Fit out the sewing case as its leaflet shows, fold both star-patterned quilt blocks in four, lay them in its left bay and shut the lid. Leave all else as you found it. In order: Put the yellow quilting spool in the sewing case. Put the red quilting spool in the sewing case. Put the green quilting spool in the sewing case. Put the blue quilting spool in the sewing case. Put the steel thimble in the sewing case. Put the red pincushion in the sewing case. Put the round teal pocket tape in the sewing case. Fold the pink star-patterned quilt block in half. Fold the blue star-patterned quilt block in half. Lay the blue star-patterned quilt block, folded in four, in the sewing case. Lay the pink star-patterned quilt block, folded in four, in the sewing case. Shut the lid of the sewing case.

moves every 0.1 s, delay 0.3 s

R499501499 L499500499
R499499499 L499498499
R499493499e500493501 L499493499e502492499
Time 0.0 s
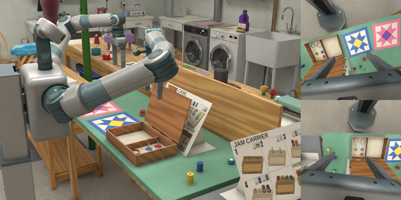C520 R503639655500600500460500592128e509584571 L456636762500600500460500592128e379582796

R499485499e500485501 L499486499e502484500
R499477499e500477501 L499477499e502477500
R499471499e500474501 L499471499e503473499
R499471499e500473502 L499470499e503472499
R499471499e500473502 L499471499e502472499
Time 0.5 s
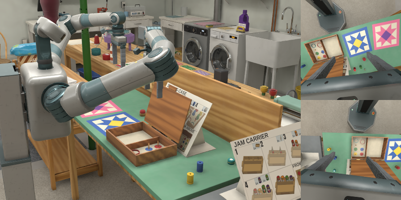C520 R503637655500600500460500592128e509582571 L456633762500600500460500592128e379580796

R499474499e500474501 L499474499e502473499
R499475499e500475501 L499476499e502474499
R499477499e500476501 L499477499e503475499
R499478499e501477501 L499477499e503476500
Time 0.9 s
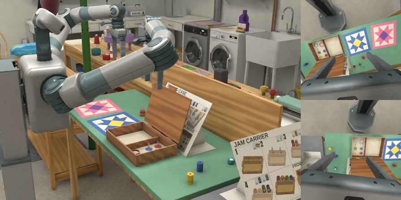C520 R503626655500600500460500592128e509572572 L456623762500600500460500592128e379571795

R499476499e501476501 L499476499e503475500
R499475499e501475501 L499475499e502474500
R499476499e501475501 L499476499e502473499
R499480499e501477501 L499480499e502475500
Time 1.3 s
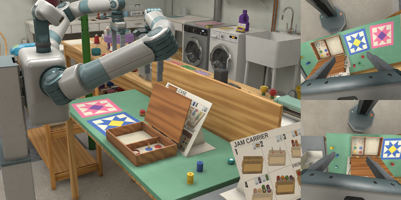C520 R503617655500600500460500592128e509563571 L456614762500600500460500592128e379562795

R499488499e501483501 L499487499e502482500
R499495499e501492501
hold
hold
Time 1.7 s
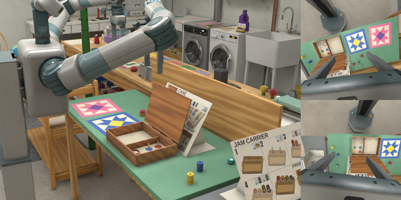C520 R503608655500600500460500592128e509553571 L456605762500600500460500592128e379551796

hold
hold
R503510494500500500460
R508522489500499500460
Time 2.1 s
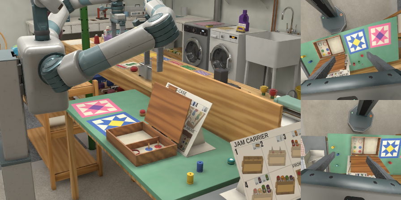C520 R504607655500600500460500592128e509552571 L456604762500600500460500592128e379551796

R514538483500499500460
R518549478500498500500e507529478
R521555475
R522557474500498500460
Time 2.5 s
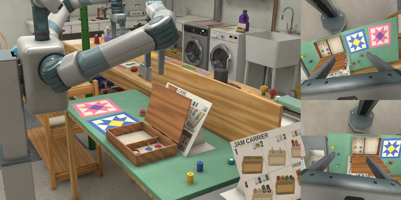C520 R505612653500600500460500592128e510554570 L456604762500600500460500592128e379551796

R521557475500498500460
R521557475500498499463e502534476
R521557475501498499500e500533477
R522557474500498499500e499531478
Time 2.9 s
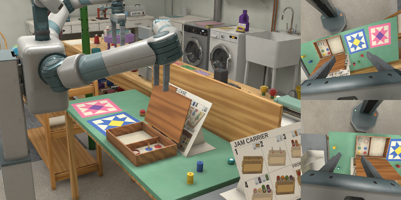C520 R513631645499600500458500591069e512566561 L456604762500600500460500592128e379551796

R522557474500498500500e498530479
R522556475500498500500
R521556475500498499500
R521556475500498499500
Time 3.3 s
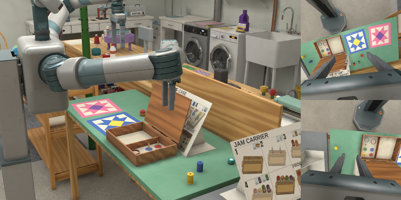C520 R521651636500600500456500590047e513578553 L456604762500600500460500592128e379551796

R521557475500498499500
R522557475
R522557475501498499500e496524490
R522557475
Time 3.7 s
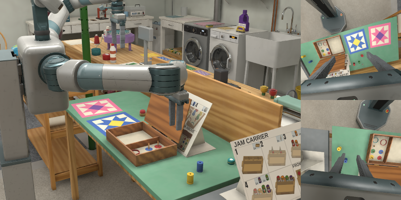C520 R529671628499600500453500588047e512589546 L456604762500600500460500592128e379551796

R522556475500498499500
R521555476500498499500
R518548479500498499500
R514537483
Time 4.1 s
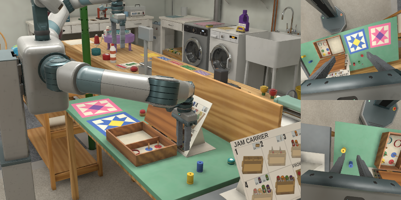C520 R537692619499600500452499587047e510598542 L456604762500600500460500592128e379551796

R508522490
hold
hold
R499500500
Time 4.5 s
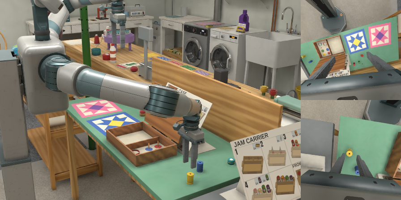C520 R544707612500600500450500586047e509606541 L456604762500600500460500592128e379551796

hold
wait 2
R499508500
R499516500
R499525500
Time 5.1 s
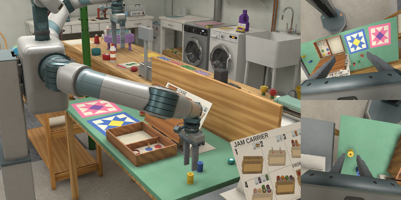C520 R544709611500600500450500586047e509608541 L456604762500600500460500592128e379551796

R500529499
R500529500
R500525499500500500500
R499516500e503505508
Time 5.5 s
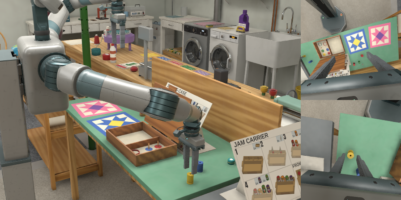C520 R544715611500600500450500586047e509610542 L456604762500600500460500592128e379551796

hold
hold
hold
hold
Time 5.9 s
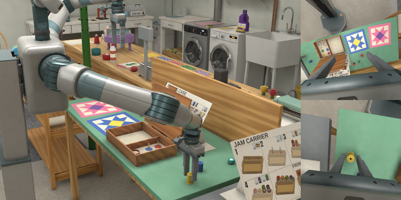C520 R544722611500600500450500586047e510614545 L456604762500600500460500592128e379551796

hold
hold
R499501499
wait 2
R499500499500500500477
hold
R499500500
hold
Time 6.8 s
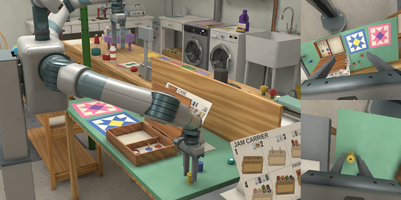C520 R544723611500600500450500586039e510614545 L456604762500600500460500592128e379551796

R499494500
R498483500
R492469503
R481459509500501500500
R467459516500502500500
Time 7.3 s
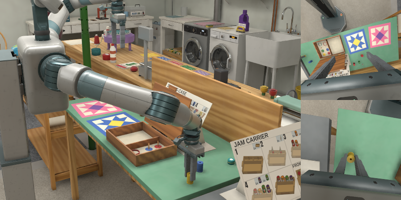C520 R544722611500600500450500586029e510614545 L456604762500600500460500592128e379551796

R455468522500503501500
R447478527500503501500
R444484529500503501500e507494513
R443486530500503501500
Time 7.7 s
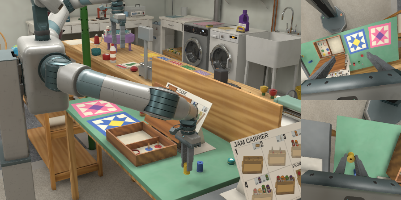C520 R539710614501600500451500587029e509608542 L456604762500600500460500592128e379551796

R442486529500504501500
R442486529500504501500
R442486529500504501500
R447488527500503501500
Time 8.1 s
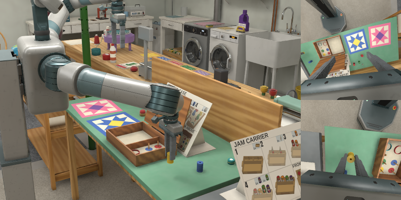C520 R520702624500600500454500589029e511606545 L456604762500600500460500592128e379551796

R456490522500503500500
R470493514e507499523
R484497507e504498512
R494499502e502496505
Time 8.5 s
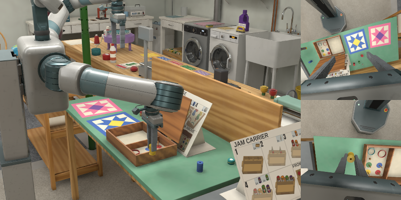C520 R500697635500600500458500591028e515607554 L456604762500600500460500592128e379551796

hold
hold
hold
hold
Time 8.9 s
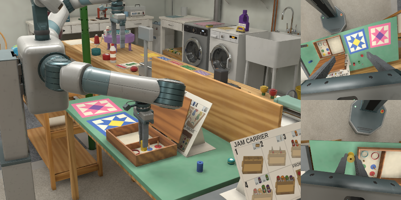C520 R492695638500600500460500592028e517607560 L456604762500600500460500592128e379551796

B503500502
B512500506
B523501512
B534501517
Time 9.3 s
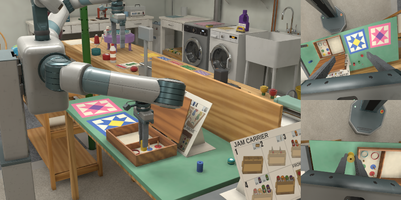C520 R492695639500600500460500592028e517606560 L456604762500600500460500592128e379551796

B542502520
B546502522
B545502523
R497499498500500500500 B540501521
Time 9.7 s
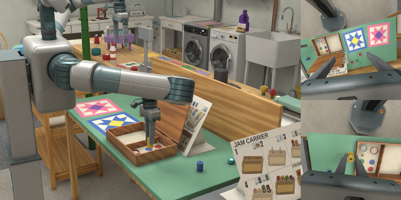C520 R505695650500600500455500590028e533606573 L462604772500600500456500590128e384551802

B532501517
B522501511
hold
hold
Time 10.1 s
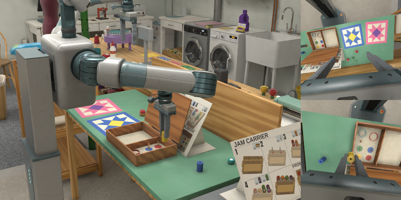C520 R519695665500600500451500587028e549606588 L469604784500600499451500587128e388551808

R497500498
hold
hold
hold
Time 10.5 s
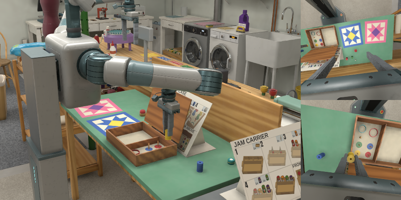C520 R521695668500600500449500586028e555606593 L470604787500600500450500586128e389551811

hold
hold
hold
hold
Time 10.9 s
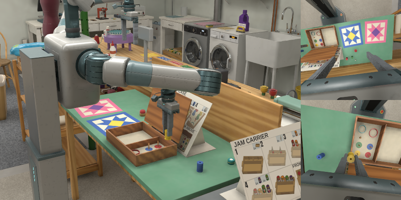C520 R521695668500600500449500586028e554606593 L471604787500600500450500586128e390551811

hold
hold
R498507505
R497514512
R496524521
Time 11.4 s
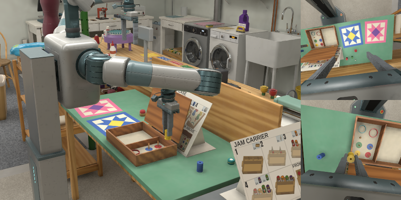C520 R521695668500600500449500586028e554606593 L470604787500600500450500586128e390551811

R495530528
R495530527
R496524521
R498514511
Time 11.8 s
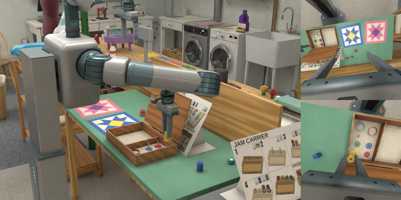C520 R520701673500600500449500586028e555609598 L470604787500600500450500586128e390551811

R498506504
hold
hold
hold
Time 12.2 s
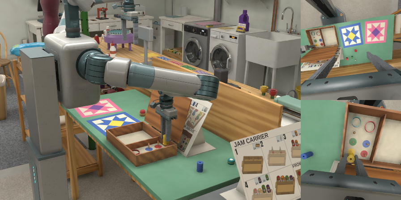C520 R519708680500600500449500586028e555616607 L470604787500600500450500586128e390551811

R499508499
R499515499
R499522499
R499524499
R499524500
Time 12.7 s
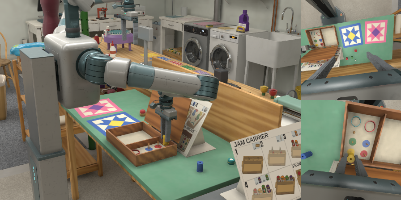C520 R519709680500600500449500586028e555616607 L470604787500600500450500586128e390551811

R499522499
R499515499
hold
hold
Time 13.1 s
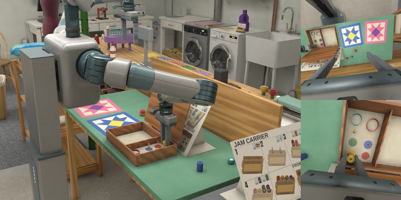C520 R519718680500600500449500586028e554621608 L470604787500600500450500586128e390551811

hold
hold
R499501499500500500515 L499500499500500500460
L499500499500500500460
L499500499500500500460
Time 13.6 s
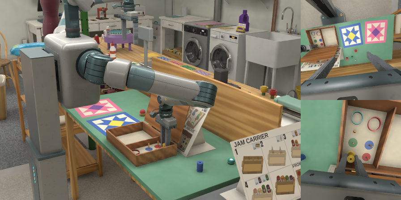C520 R519720680500600500449500586028e553624608 L470604787500600500450500586128e390551811

L499501499500500500460
L499501499500500500464
hold
R499499500 L500502499
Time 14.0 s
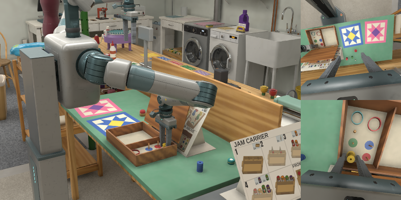C520 R519720680500600500449500586043e553624608 L470604787500600500450500586069e390551811

R499489500e503488502 L505509502
R499477499 L511520505
R500461498 L520534510
R504453495 L527544514
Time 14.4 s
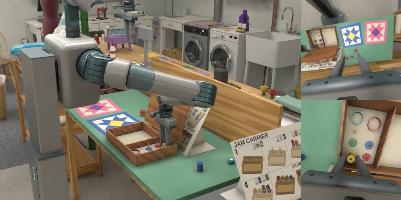C520 R519720680500600500449500586043e553624608 L471604787500600500450500586047e390551811

R516462482 L532550516e529514504
R528480467 L533552516
R537494456 L533552516
R541500452 L532552515
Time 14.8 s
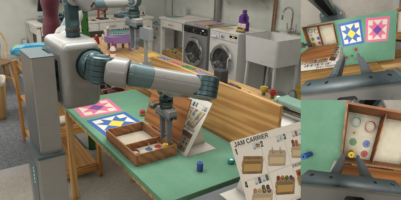C520 R520706679500600500449500586043e555616607 L478616791499600499450500586047e395554812

R541501452 L532552514501500499500
R541501452e487488447 L532553513e535521500
R541500453500501499500e485488451 L533554511e536521498
R542500453e484489455 L533554508e537524497
